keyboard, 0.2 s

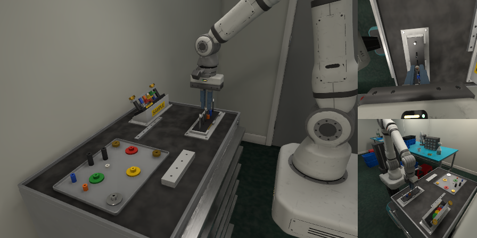R 94 372 833, 0 100 0, -91 0 42, 11. Base. Camera 457, -1 46 89, 100 2 0

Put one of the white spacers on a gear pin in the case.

> f4 x11
